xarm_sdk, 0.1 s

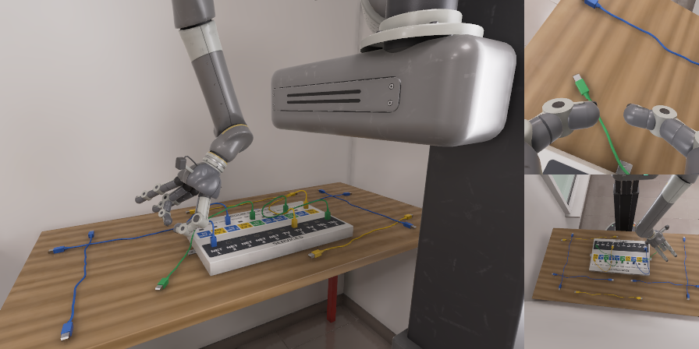R 459 253 119, -5 65 -76, 94 28 18, 22, tips 0 -24 158, 30 125 157, 0 22 160, -30 124 158. Base. Camera -217 405 404, 83 -50 -23, -52 -85 -1
arm.set_servo_cartesian([458.5, 253.4, 119.3, 166.6, -38.9, 115.2])
arm.set_gripper_position(125)
arm.move_thumb(0.0, -23.8, 157.6)
arm.move_index(30.3, 124.9, 156.7)
arm.move_middle(0.0, 21.9, 160.0)
arm.move_ring(-30.3, 123.8, 157.9)
base.move(0.0, 0.0, 0.0)

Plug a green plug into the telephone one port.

arm.set_servo_cartesian([439.1, 271.4, 86.7, 169.7, -36.3, 128.3])
arm.move_thumb(0.0, -24.1, 158.0)
arm.move_index(30.3, 125.8, 156.2)
arm.move_middle(0.0, 22.4, 160.1)
arm.move_ring(-30.3, 125.6, 156.1)
